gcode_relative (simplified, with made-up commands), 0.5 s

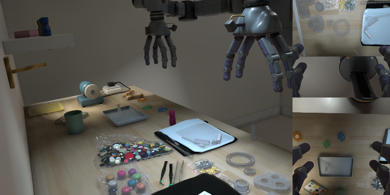R 576 -262 219, 2 0 -100, -7 100 0, 127, tips 22 -74 176, 22 73 176, -22 73 176, -22 -73 176. L 564 277 224, 0 0 -100, 0 -100 0, 151, tips 22 88 176, 22 -88 176, -22 -88 176, -22 88 176. Camera 1088 806 390, -36 -89 -26, -91 40 -10

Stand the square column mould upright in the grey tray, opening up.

T1 G91 G1 X2.6 Y112.6 Z-23.6 A0.4 B-3.1 C11.2 S96.1
T1 M100 (thumb) 0.0 10.7 0.8
T1 M100 (index) 0.0 -16.4 0.7
T1 M100 (middle) 0.0 -16.4 0.7
T1 M100 (ring) 0.0 16.3 0.6
T2 G91 G1 X0.6 Y61.0 Z0.7
